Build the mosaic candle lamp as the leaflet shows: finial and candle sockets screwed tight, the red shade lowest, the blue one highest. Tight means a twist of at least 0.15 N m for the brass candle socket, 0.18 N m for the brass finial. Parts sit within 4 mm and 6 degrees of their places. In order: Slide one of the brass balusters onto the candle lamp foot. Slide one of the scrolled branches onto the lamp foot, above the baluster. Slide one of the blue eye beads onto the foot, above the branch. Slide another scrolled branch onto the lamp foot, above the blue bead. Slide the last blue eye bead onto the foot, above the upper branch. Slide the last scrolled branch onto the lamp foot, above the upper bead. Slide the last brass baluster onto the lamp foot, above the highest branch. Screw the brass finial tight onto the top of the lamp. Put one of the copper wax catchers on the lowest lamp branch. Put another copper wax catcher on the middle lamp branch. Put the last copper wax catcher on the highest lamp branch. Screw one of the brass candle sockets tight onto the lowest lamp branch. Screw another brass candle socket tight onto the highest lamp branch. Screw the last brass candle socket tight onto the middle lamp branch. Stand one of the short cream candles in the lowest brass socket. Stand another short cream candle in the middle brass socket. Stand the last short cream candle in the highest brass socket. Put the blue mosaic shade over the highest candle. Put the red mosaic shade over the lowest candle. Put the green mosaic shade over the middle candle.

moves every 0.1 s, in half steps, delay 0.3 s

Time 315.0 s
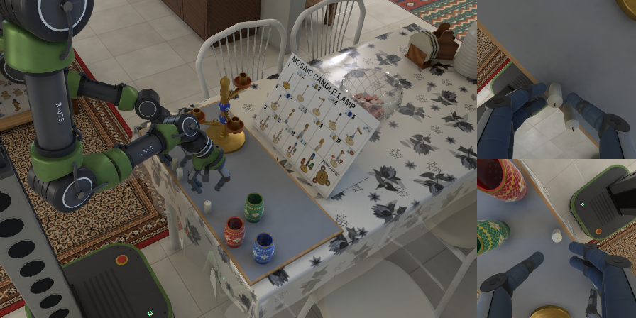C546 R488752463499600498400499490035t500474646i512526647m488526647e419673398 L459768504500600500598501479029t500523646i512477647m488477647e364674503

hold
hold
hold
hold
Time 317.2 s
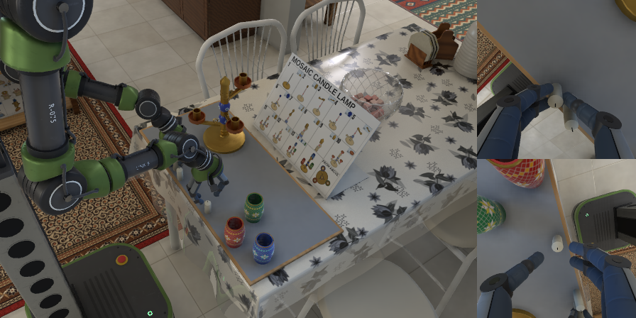C546 R487758462500600500408500461035t500474646i512526647m488526647e415672396 L459768504500600500598501479012t500516646i512487648m488486647e364674503

L500436502500498500500
L501420506
L504400513500496500500m500508497
L507386523500494500500
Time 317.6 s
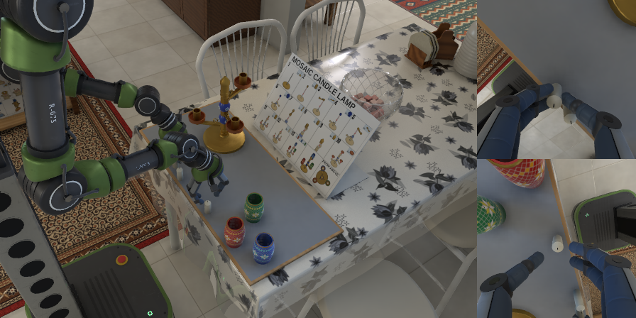C546 R488758462500600500408500461035t500474646i512526647m488526647e415672396 L459764504500600500598500479010t500514645i512487647m488487647e363674503

L518388545500494500500
L528402568500494500500
R498500500 L540434594500494500500
L546462609500494500500
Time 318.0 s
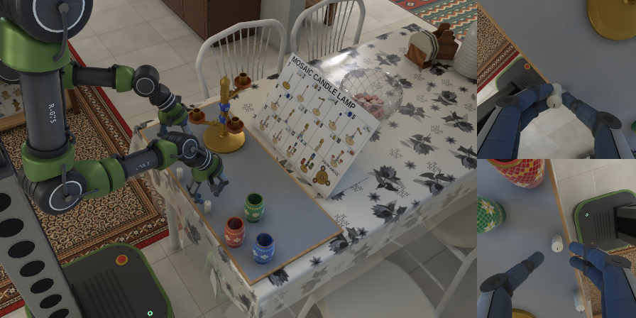C546 R487758462500600500408500461035t500474646i512526647m488526647e415672396 L460746507500600500598500482010t500514645i512487647m488487646e358674503

L548486613502494502500
L545494607502494502500
L535498585
R498498500 L524498562
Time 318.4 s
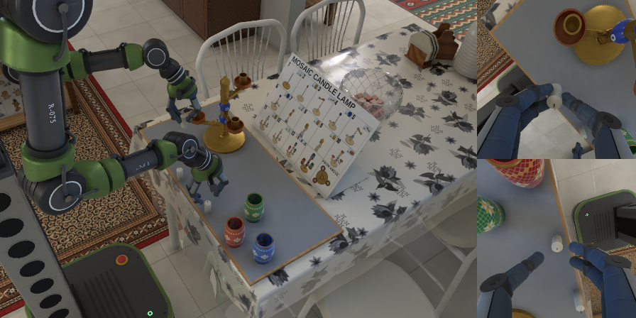C546 R487758462500600500408500461035t500474646i512526647m488526647e415672396 L467735524500600499599500485010t500514645i512487647m488487646e365675502

L513498536
hold
hold
L498498500500498498500
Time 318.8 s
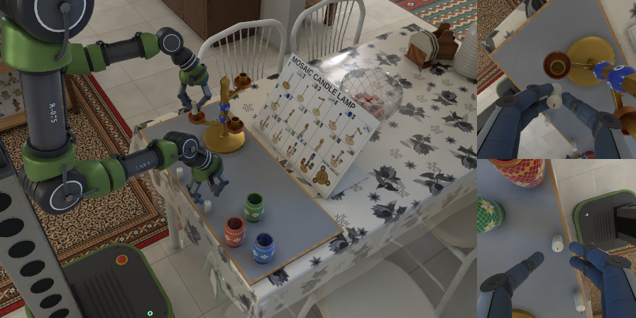C546 R487758462500600500408500461035t500474646i512526647m488526647e415672396 L473735538499600500599501487010t500514645i512487647m488487646e376674506

hold
hold
R498512500t500503500i500497500m500497500 L500502514504500502500
R498526500t500506498i500495499m500496499 L500506528505500505500
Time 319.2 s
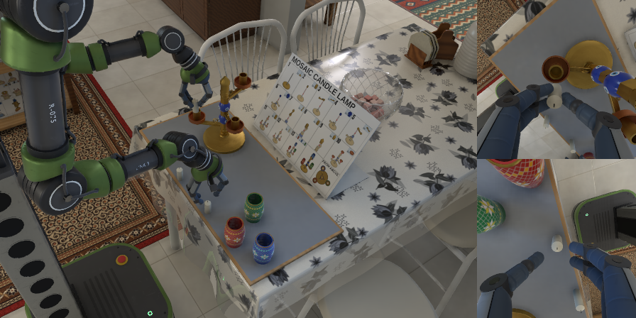C546 R487758462500600500408500461035t500474646i512526647m488526647e415672396 L474735540500600500599500488010t500514645i512487647m488487646e377674507

R498538500t500503500i500497500m500497500 L502510533505500507500
R498542500t500507498i500494499m500494499 L503512527505500505500
R498538500t500499501i500501500m500501500 L502512514
R498532500i500501500m500501500 L499510506
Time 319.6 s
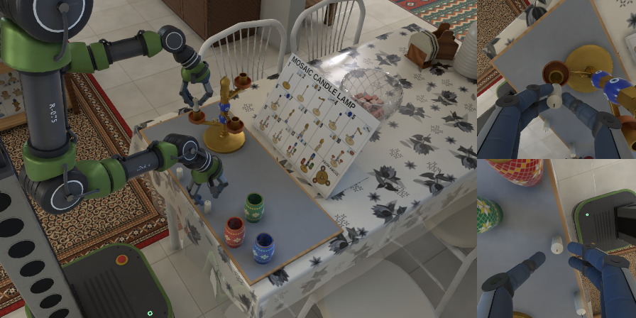C546 R487761462500600500408500461029t500477645i512523646m488523646e416672397 L474736543498600502599502488010t500514645i512487647m488487646e378674508

R498520498 L498510500
L496510499
L498512500
L498512500
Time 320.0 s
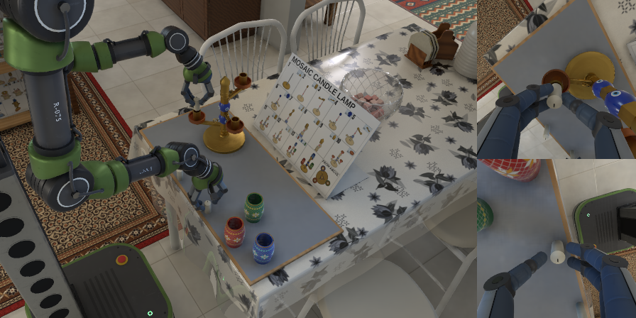C546 R487768462500600500408500461027t500478645i512522646m488522646e418673399 L474738546496600504599504488010t500514645i512487647m488487646e381674509

L498514500
L498514500
L498514498
L498514498
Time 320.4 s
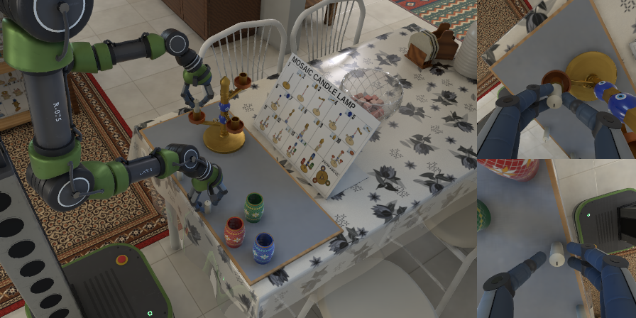C546 R487769462500600500408500461029t500477645i512522646m488523646e418673399 L474740546496600504599504488010t500514645i512487647m488487646e381674509

L498510498
hold
hold
hold
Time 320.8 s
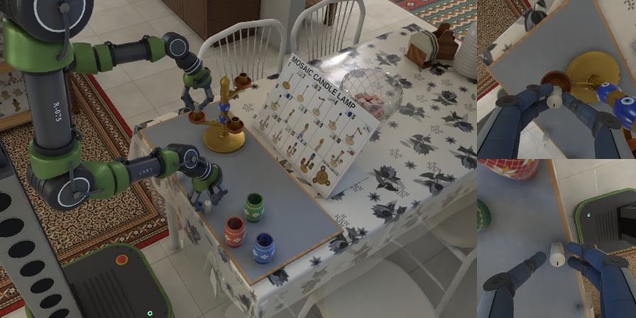C546 R487769462500600500408500461029t500477645i512522646m488523646e418673399 L474743545496600504599504488010t500514645i512487647m488487646e381674509

Rt500505500i500496500m500496500 Lt500495498i500505498m500504499
Lt500499500i500501500m500501500
Rt500505500i500496500 Lt500502500i500498500m500499500
Rt500505500i500496500m500496500 L498496500t500503500i500497500m500497500
Rt500505500i500496500m500496500 L498480500t500504500i500496500m500496500
Rt500505500i500496500 L499460496t500508500i500491500m500492500
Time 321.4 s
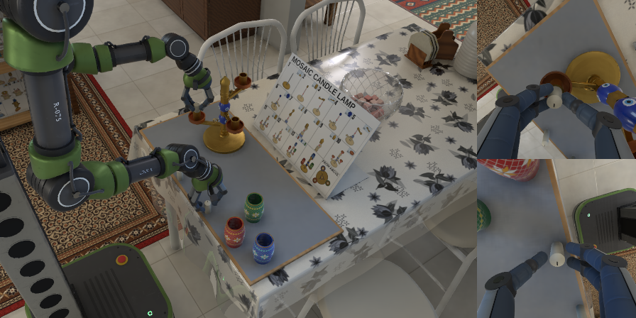C546 R487769462500600500408500461023t500480646i512520646m488520646e418673399 L474744545496600504599504488011t500514645i512487647m488487647e381674509

Rt500505500i500496500m500496500 L498450488500504500500t500506500
Rt500500499i500501500m500496500 L494452471498510500500i500495499
Rt500499500 L488474440498518500500
R498496500t500503499i500498499m500499500 L479494411498528500500
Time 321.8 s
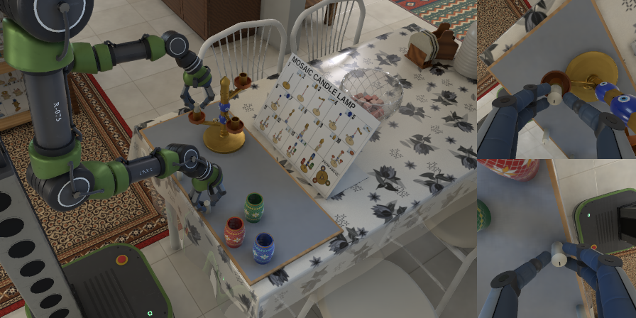C546 R487769462500600500408500461014t500485646i512517646m488516646e418673399 L474741545497600504599504488020t500519645i512482647m488483647e381674509

R498480500t500509498i500494499m500498499 L472506388498536498500
R500458500t500509497 L470508375496542498500
R500438502500498500500t500507498m500497499 L468510371496544498500
R501424506i500493498m500495498 L468518373496546499500
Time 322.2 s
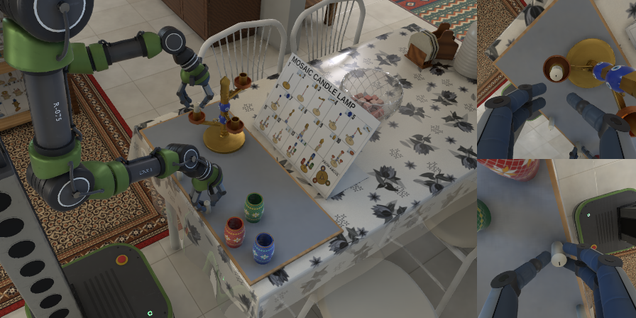C546 R487769462500600500408500461014t500485646i512517646m488514647e418673399 L473735536497600503598504478028t500523645i512478646m488478647e377674507

R502406512500496502500t500507497i500492497m500494497 L471538381496546499500
R504390519500494502500 L474560392494546499500
R505378525500494500500t500508497m500494498 L479580411494540499500
R506376533500492500500t500509496i500492497m500493498 L483588431496534499500
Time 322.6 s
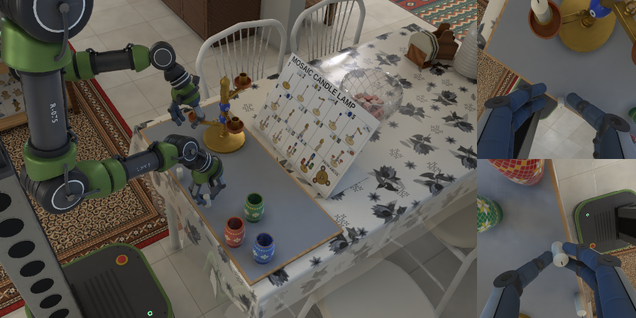C546 R488759462500600500408500461011t500488645i512517647m488515647e416672397 L468737514499600503589502454029t500523645i512478646m488478647e368675503

R510386550500492500500t500510496i500491497 L488580454496526499500
R515398569500492500500 L491562473498518500500
R520420591500492500500m500492497 L496536487
R522442608500490502500 L499516496498504498500
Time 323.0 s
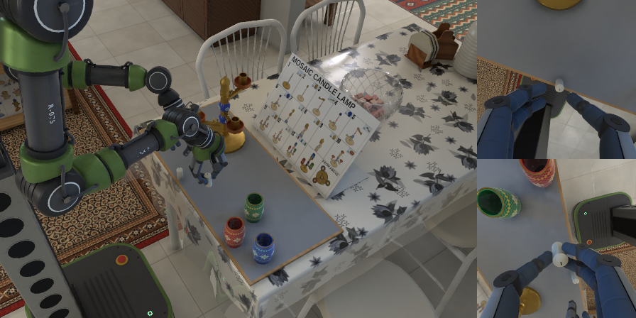C546 R488739466500600500409500457010t500488645i512516647m488515646e415672395 L464750497499600501574501433029t500523645i512478646m488478647e367675503

R525468620500490502500
R526484624500492500500 L498500500
R526492626500492500500t500506498i500493498m500495499 L496500499500500500500
R524496624500492500500t500507497i500492497m500494498
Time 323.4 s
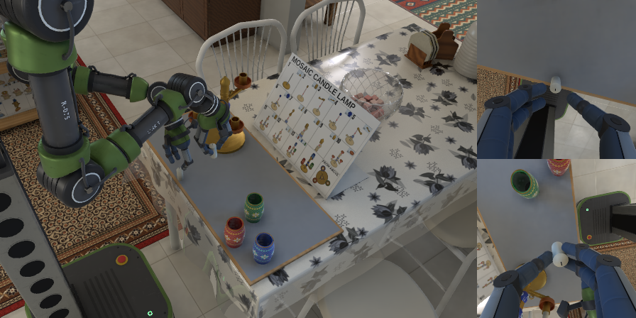C546 R492724481500600500412500453010t500488645i512516647m488514646e424674404 L463758494500600500568501427029t500523645i512478646m488478647e370675504

R523496618502494500500t500509497
R522498608502494500500t500510496i500491496m500492497 L498498498
R519498587
R514498564
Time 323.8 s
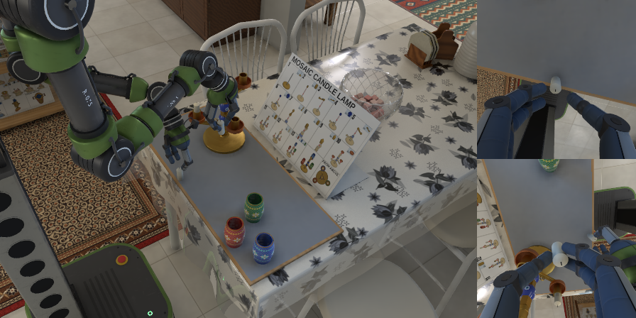C546 R497722503500600499415499448010t500488645i512516647m488515646e436674422 L463758494500600500568500427029t500523645i512478646m488478647e369675504

R506498535i500491497
hold
hold
R498498498
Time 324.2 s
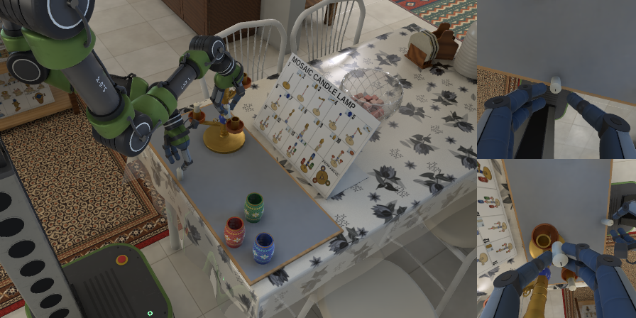C546 R500722520499600500416499446010t500488645i512515646m488514646e443670436 L463758494500600500568500427029t500523645i512478646m488478647e369675504

hold
R502498498t500506498i500493498m500495499 L500502500
R515500496498500504500 L500512500
R529504496495500507500m500495498 L502524500
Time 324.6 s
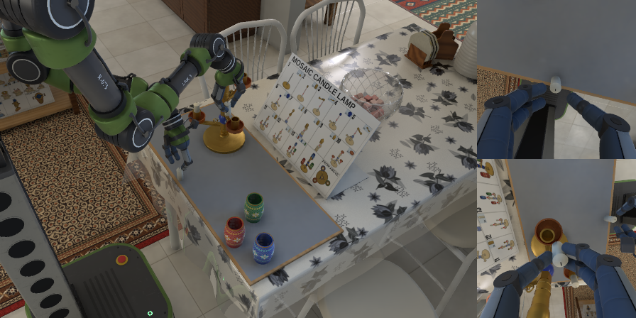C546 R500722522499600500416499446010t500488645i512516646m488514646e444670437 L463758493500600500568500427029t500523645i512478646m488478647e369675504

R535508494493500509500 L500536498
R531510496495500507500 L500542500
R519510494 L498540500
R506510497 L498532500
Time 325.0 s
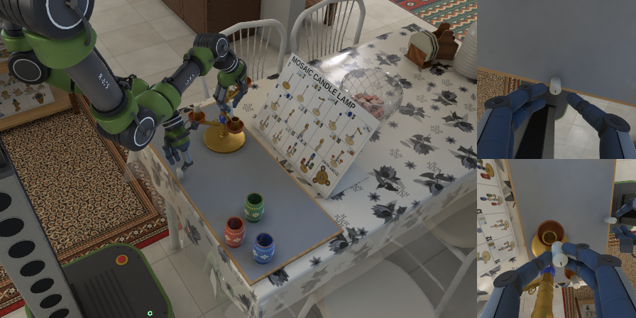C546 R503722522497600499416497446011t500487646i512516646m488514646e445669438 L463760494500600500568500427029t500523645i512478646m488478647e370675504

R500510498 L498518498
R498512498 L498508498
R498512498
R498512500
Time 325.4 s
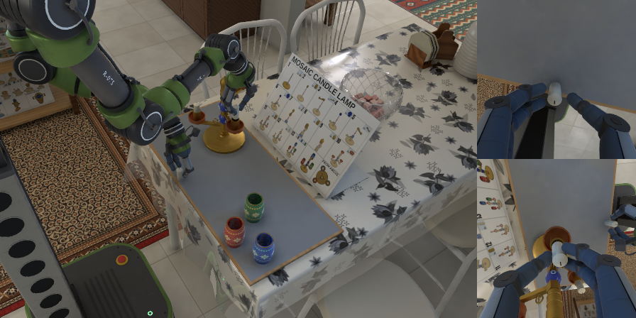C546 R507724521494600496416493446011t500487646i512516646m488514646e449668441 L464767494500600500568500427029t500523645i512478646m488478647e373675504

R498512500
R498514500
R498514498
R498514498
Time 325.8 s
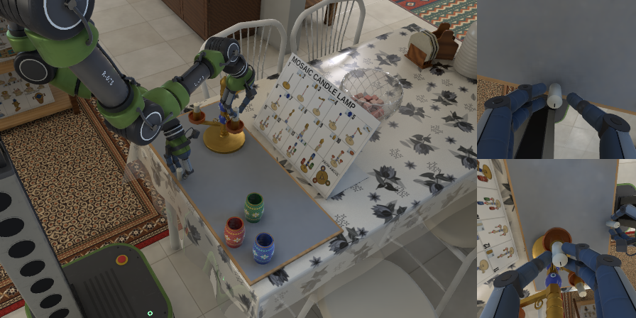C546 R507727521494600496416493446011t500487646i512516646m488514646e449668441 L463768494500600500568500427029t500523645i512478646m488478647e374674504

R498510498
hold
hold
hold
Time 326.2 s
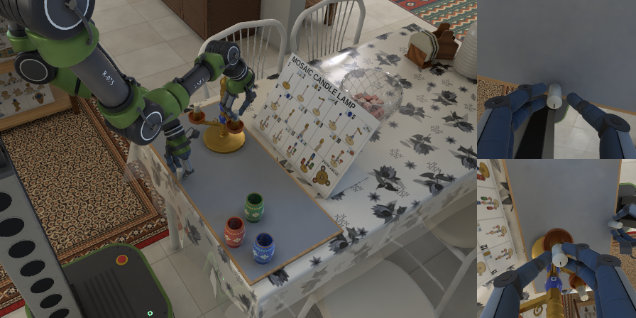C546 R507729521494600496416493446011t500487646i512516646m488514646e449668441 L464768494500600500568500427029t500523645i512478646m488478647e374674504

Rt500505498i500495498m500496499 Lt500496500i500504500m500505500
Rt500502500i500498500m500499500 Lt500495500
Rt500499500i500501500m500501500 Li500504500m500506500
R498496500t500498500i500502500m500502500 Lt500495500i500504500m500506500
R500480500t500497500i500503500m500503500 Lt500495500i500504500m500506500
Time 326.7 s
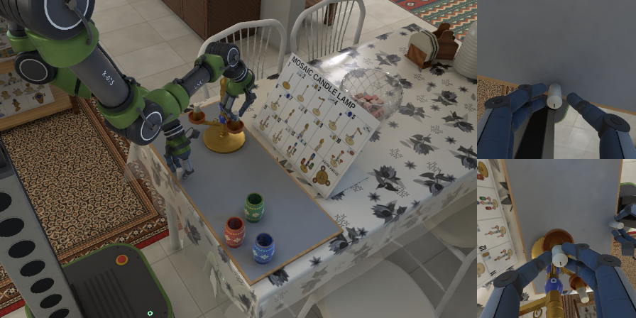C546 R507730521494600496416493446011t500487646i512516646m488514646e449668441 L464768494500600500568500427028t500523645i512478646m488478647e374674504

R502460502t500496500i500504500m500504500 Li500504500m500506500
R501450506508506501500t500486500i500512500m500513500 Lt500495500i500504500m500503500
R501450508516516504500t500479500i500519500m500520500 Lt500501500i500504500m500501499
R499466506525530509500t500476499i500522499m500523500 Li500504500
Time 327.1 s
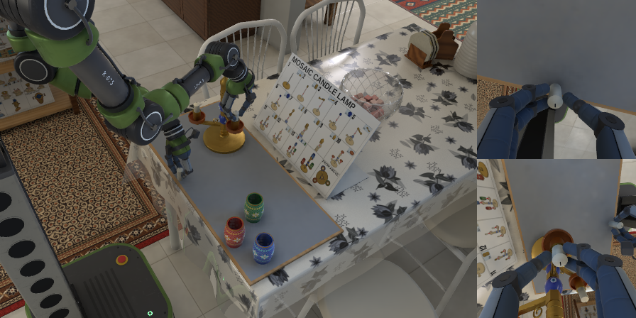C546 R507729521494600496416493446015t500485646i512518647m488516646e449668441 L464768494500600500568500427016t500517645i512483646m488485647e374674504

R498478504532544516500i500515500m500515500 Li500502500
R496490501540554521500m500508500 Lt500493498i500501499m500505499
R496492501541558525500 L498496498t500489496i500503498m500507498
R498492502541560527500t500499500 L498478498
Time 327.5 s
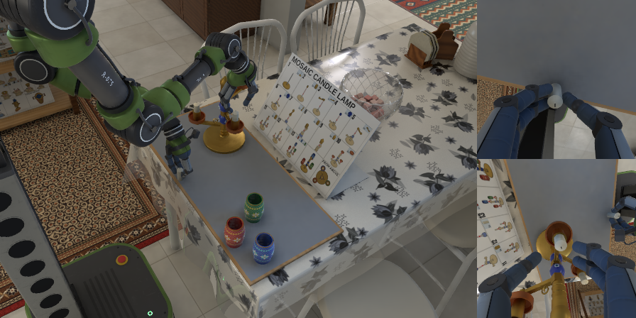C546 R507721523492600505412495453050t500466646i512534647m488533647e448668440 L464768494500600500568500427013t500517646i512487647m488486647e374674504

R501490504541560527500 L498458500t500492497i500504498m500508497
R506488503541560527500 L500436502i500505498
R510486501541560527500 L501420504500498500500m500509497
R516484500541560529500 L505398507
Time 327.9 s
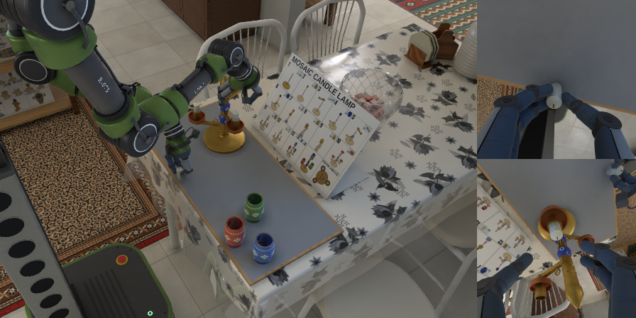C546 R507720524484593533402489484067t500457645i512541647m488541647e446670434 L464767494500600500568500427010t500514645i512487646m488486647e373675504

R522482499541560529500 L507384511500496500500t500491497i500506498
R529480496541560529500 L508372513500496500500t500490497m500510496
R531478492541560527500 L510368513500496502500t500490496i500507498m500511496
R536478487541562527500 L510368513502496502500
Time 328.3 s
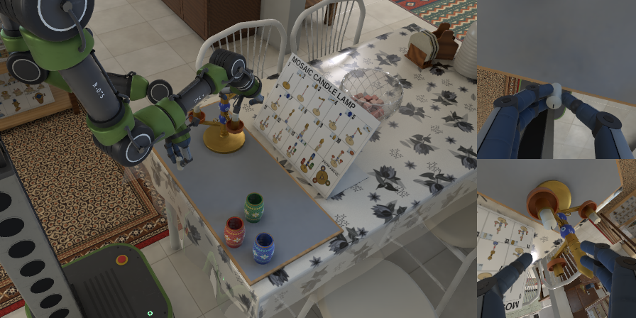C546 R509717525486579560405472515067t500457645i512541647m488541647e444672428 L464754494500600500568500427010t500514645i512487646m488486647e369675504

R539476483541562529500 L510368513502494502500
R543478477541562529500 L510368515500494500500
R546476474541560529500 L516368516500494500500
R549480466539560529500 L527372522500494500500
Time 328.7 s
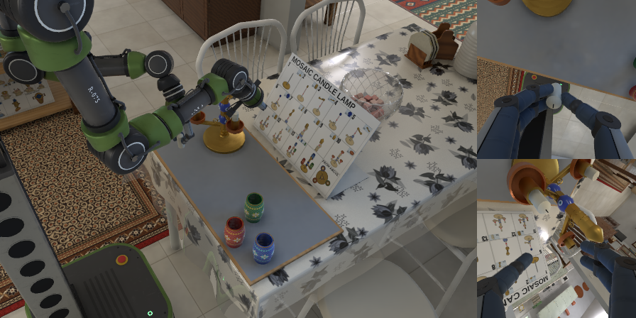C546 R515713525500559580423449538067t500457645i512541647m488541647e441673424 L466731497500600500570500429009t500513645i512487646m488486647e367675503

R552482460539560529500 L543380530
R552484454539562529500 L567404541500494502500
R551486448541562529500 L588430550
R550490444541562527500 L603460560500494502500
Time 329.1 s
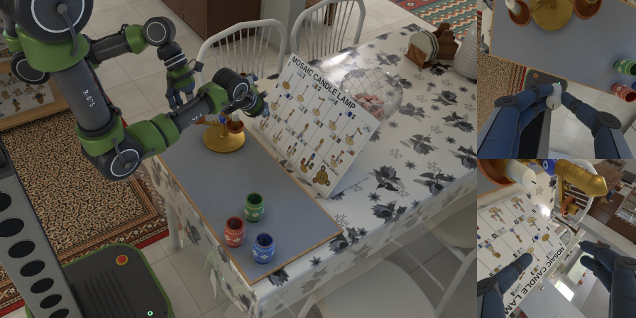C546 R524709521523541588451426547067t500457645i512541647m488541647e439674420 L469708500501600500573499432009t500513645i512487646m488486647e373675504

R550492438539562527500 L606480570502494500500
R547496431539560529500 L596492585502494500500
R543498431537558527500 L579496591
R528500451526540517500 L548498569500496498500
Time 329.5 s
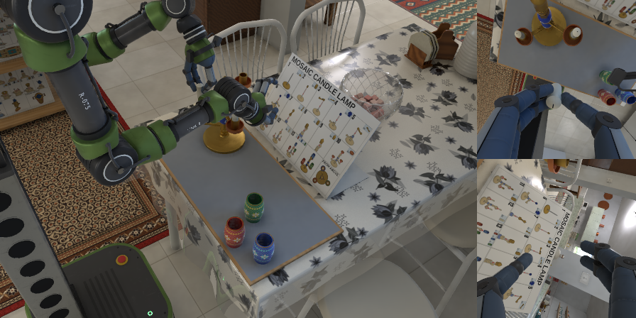C546 R534706512550526582483410539067t500457645i512541647m488541647e437674417 L483694508500600500575500434009t500513645i512487646m488486647e392672507

L520498535
R501498494504506502500
R496498498
hold
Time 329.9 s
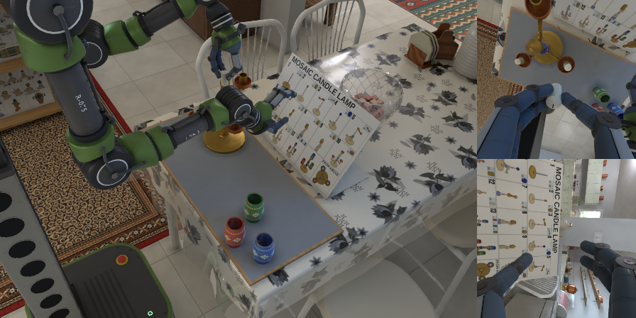C546 R543706501572520567509402520067t500457645i512541647m488541647e435674415 L498693523499600500577501436009t500513645i512487646m488486647e406666513

R501500496502504502500 L501498506
R512504473513522510500 L510500546
R523508445526542519500 L521504587500498500500
R530512423535554525500 L527516616500496500500
